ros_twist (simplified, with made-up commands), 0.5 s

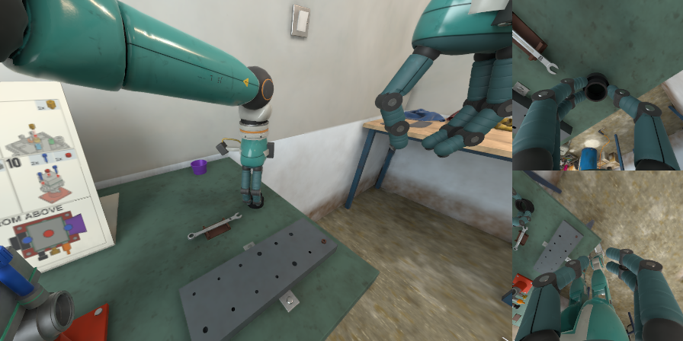R 367 -241 218, 0 0 -100, -36 -93 -1, 24, tips 0 -21 145, 12 20 147, -12 20 147. L 540 -63 30, 0 -1 -100, 94 -33 0, 27, tips 0 22 147, 12 -22 147, -12 -23 147. Base. Head -9 29. Camera 198 -14 283, 87 -13 -48, -15 -99 0

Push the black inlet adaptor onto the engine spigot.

right_twist: {linear: {x: 0.000, y: 0.000, z: 0.000}, angular: {x: 0.00, y: 0.00, z: 0.00}}
right_gripper: {position: 0.024}
right_thumb: {thumb_x: 0.000, thumb_y: 0.000, thumb_z: 0.000}
right_index: {index_x: 0.000, index_y: 0.000, index_z: 0.000}
right_middle: {middle_x: 0.000, middle_y: 0.000, middle_z: 0.000}
left_twist: {linear: {x: 0.000, y: 0.000, z: 0.025}, angular: {x: 0.00, y: 0.00, z: 0.00}}
left_gripper: {position: 0.010}
left_thumb: {thumb_x: 0.000, thumb_y: -0.042, thumb_z: -0.021}
left_index: {index_x: 0.000, index_y: 0.038, index_z: -0.013}
left_middle: {middle_x: 0.000, middle_y: 0.035, middle_z: -0.014}
cmd_vel: {linear: {x: 0.000, y: 0.000}, angular: {z: 0.000}}
head: {pan: 0.00, tilt: 0.00}
